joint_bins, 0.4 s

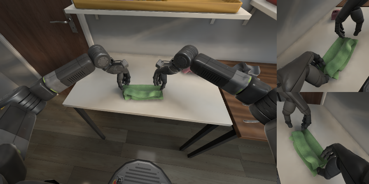R joints 80 27 -76 86 73 -69 29, 538 -36 75, -27 4 -96, 83 52 -21, 35, tips 15 22 124, 21 72 125, 4 72 125, -13 72 121, -27 75 109. L joints 67 42 -59 100 66 -77 35, 518 151 75, -25 -10 -96, -92 32 21, 35, tips 15 -21 124, 21 -72 125, 4 -72 125, -13 -72 122, -27 -74 109. Torso joints 234. Base. Head 8 46. Camera 121 12 535, 61 10 -78, 14 -99 -1

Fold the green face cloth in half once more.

130 144 125 163 110 136 148 93 128 128 128 128 128 128 128 128 128 128 128 128 128 128 128 123 142 132 158 114 136 138 95 128 128 128 128 128 128 128 128 128 128 128 128 128 128 128 128 128 128 128 128 128
